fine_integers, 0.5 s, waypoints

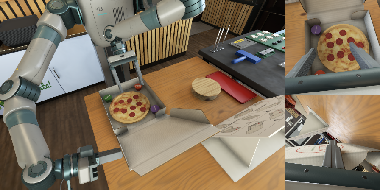R 745 -199 90, 9 95 -31, -82 -10 -56, 0. L 463 -61 108, 58 -1 -81, -2 -100 -1, 100. Base. Camera 952 -224 571, -63 28 -72, 46 89 -6
74454,-19852,8955,-16709,9578,5792,0,46302,-6103,10770,29903,-348,9575,10024,0,0,0

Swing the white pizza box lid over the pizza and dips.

74746,-19774,8700,-14913,12963,8357,31,32477,-9772,9287,31225,-374,3813,12770,-7,5,1
